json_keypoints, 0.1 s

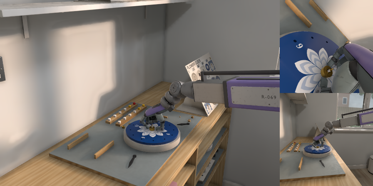R 718 -108 55, -1 -1 -100, 96 26 -1, 11, tips 18 25 104, 17 70 106, 7 32 73, -8 29 67, -17 31 58. Base. Camera 139 887 650, 51 -79 -34, -84 -55 1
{"arm": {"points": [718.8, -106.4, 174.5, 703.0, -112.1, 54.7, 733.1, -103.9, 54.4], "thumb": [18.0, 25.1, 104.1], "index": [17.2, 70.2, 105.5], "middle": [6.8, 32.4, 73.0], "ring": [-7.8, 28.7, 67.4], "little": [-17.3, 30.6, 58.4]}, "base": [0.0, 0.0, 0.000]}

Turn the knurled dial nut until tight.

{"arm": {"points": [720.5, -105.8, 173.8, 708.8, -117.6, 53.9, 731.7, -95.7, 53.7], "thumb": [17.9, 25.1, 104.1], "index": [17.1, 71.0, 106.4], "middle": [6.9, 32.5, 72.5], "ring": [-7.8, 28.7, 67.2], "little": [-17.0, 30.6, 58.3]}}
